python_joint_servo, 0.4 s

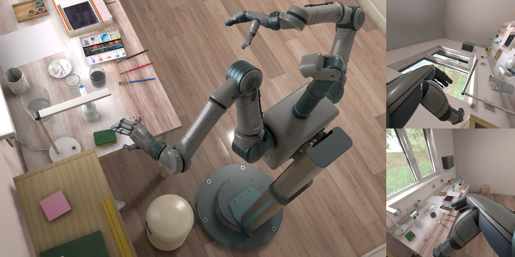R joints 133 49 101 120 75 81 -98, 404 31 1292, 10 70 -71, 99 -11 3, 93, tips 15 -10 122, 21 103 119, 4 105 123, -13 105 119, -28 101 98. L joints 152 -10 -85 135 -85 98 -5, 345 560 1174, 58 58 -57, -76 16 -63, 64, tips 16 -7 122, 21 -85 123, 4 -86 123, -12 -86 120, -28 -87 105. Torso joints 781. Camera -161 803 2404, 28 -33 -90, -61 -79 10
right.servo_j([2.318, 0.858, 1.758, 2.098, 1.301, 1.420, -1.716])
right.gripper.move(0.093)
right.move_thumb(0.015, -0.010, 0.122)
right.move_index(0.021, 0.103, 0.119)
right.move_middle(0.004, 0.105, 0.123)
right.move_ring(-0.013, 0.105, 0.119)
right.move_little(-0.028, 0.101, 0.098)
left.servo_j([2.655, -0.174, -1.478, 2.365, -1.487, 1.715, -0.088])
left.gripper.move(0.064)
left.move_thumb(0.016, -0.007, 0.122)
left.move_index(0.021, -0.085, 0.123)
left.move_middle(0.004, -0.086, 0.123)
left.move_ring(-0.012, -0.086, 0.120)
left.move_little(-0.028, -0.087, 0.105)
torso.move(0.781)

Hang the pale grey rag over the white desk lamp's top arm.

right.servo_j([2.317, 0.858, 1.758, 2.097, 1.302, 1.419, -1.717])
left.servo_j([2.654, -0.171, -1.476, 2.363, -1.485, 1.715, -0.087])
left.gripper.move(0.052)
left.move_thumb(0.015, -0.013, 0.122)
left.move_index(0.021, -0.083, 0.123)
left.move_middle(0.004, -0.083, 0.123)
